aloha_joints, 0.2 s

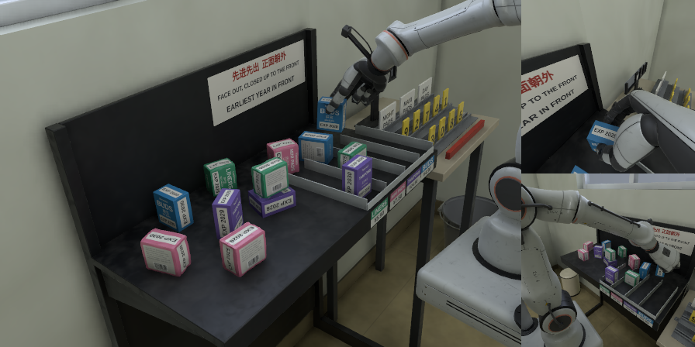R joints 7 -11 126 -27 24 78, 625 -56 130, 49 38 -78, 49 -86 -11, 35, tips 21 39 176, 33 95 178, 9 96 177, -14 59 80, -31 59 73. Torso joints 447. Base. Camera -262 942 651, 68 -55 -48, -66 -75 -8
[0.128, -0.192, 2.191, -0.465, 0.424, 1.363, 0.26, 0.021, 0.039, 0.176, 0.033, 0.095, 0.178, 0.009, 0.096, 0.177, -0.014, 0.059, 0.080, -0.031, 0.059, 0.073, 0.447, 0.000, 0.000, 0.000]

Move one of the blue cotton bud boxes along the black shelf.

[0.207, -0.221, 2.215, -0.121, 0.402, 0.931, 0.15, 0.021, 0.043, 0.176, 0.033, 0.093, 0.177, 0.009, 0.094, 0.177, -0.014, 0.060, 0.080, -0.030, 0.058, 0.074, 0.447, 0.000, 0.000, 0.000]
